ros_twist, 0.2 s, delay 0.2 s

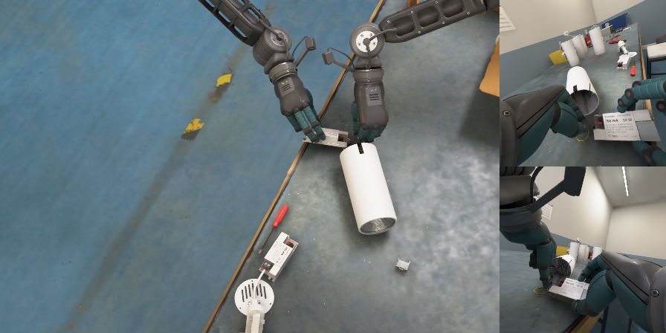R 471 197 32, 29 65 -70, 77 27 57, 34, tips 16 22 124, 23 71 125, 7 71 125, -10 43 56. L 456 283 26, 24 -8 -97, -76 -64 -14, 0, tips 12 -43 124, 17 -52 125, 6 -45 63, -10 -43 56. Base. Camera 1242 498 1352, -42 -27 -87, -42 90 -8

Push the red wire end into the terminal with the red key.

right_twist: {linear: {x: 0.000, y: 0.000, z: 0.000}, angular: {x: 0.00, y: 0.00, z: 0.00}}
right_gripper: {position: 0.019}
right_thumb: {thumb_x: 0.000, thumb_y: 0.000, thumb_z: 0.000}
right_index: {index_x: 0.000, index_y: 0.000, index_z: 0.000}
right_middle: {middle_x: 0.000, middle_y: 0.000, middle_z: 0.000}
right_ring: {ring_x: 0.000, ring_y: 0.000, ring_z: 0.000}
left_twist: {linear: {x: -0.001, y: -0.011, z: 0.000}, angular: {x: -0.10, y: 0.02, z: 0.60}}
left_gripper: {position: 0.000}
left_thumb: {thumb_x: 0.000, thumb_y: 0.000, thumb_z: 0.000}
left_index: {index_x: 0.000, index_y: 0.000, index_z: 0.000}
left_middle: {middle_x: 0.000, middle_y: 0.000, middle_z: 0.000}
left_ring: {ring_x: 0.000, ring_y: 0.000, ring_z: 0.000}
cmd_vel: {linear: {x: 0.000, y: 0.000}, angular: {z: 0.00}}
